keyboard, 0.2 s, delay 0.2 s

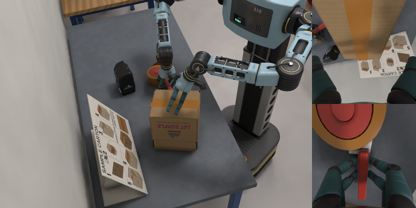R -39 1370 1259, 0 100 0, 93 0 36, 15, tips 18 -17 131, 19 15 130, -19 13 130, -19 -18 130. L -11 1096 945, -50 86 6, -12 0 -99, 112, tips 18 94 113, 19 -95 113, -19 -94 113, -19 95 113. Base. Camera 2192, -6 77 63, 100 7 0

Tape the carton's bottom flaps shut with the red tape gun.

R> f1 x1 thumb 0 -19 8 index 0 31 19 middle -1 25 14 ring -1 -32 18 L> d2 f27 w1
